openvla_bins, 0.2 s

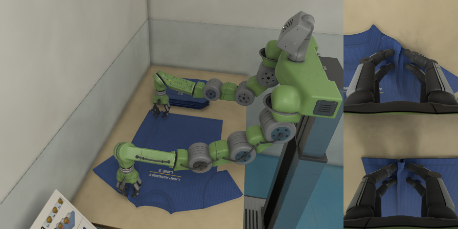R -67 -4 1829, -1 79 61, 98 13 -15, 19, tips 18 -15 147, 18 20 147, -18 20 147, -18 -18 147. L -194 352 1366, -1 79 61, -98 -13 14, 19, tips 18 14 147, 18 -21 146, -18 -21 146, -18 19 147. Base. Camera 1130, 1 -79 -61

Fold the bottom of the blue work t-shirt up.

128 128 128 128 128 128 20 128 130 128 128 126 128 128 126 128 128 130 128 128 128 128 128 128 128 22 128 126 128 128 129 128 128 129 128 128 126 128 128 128 128
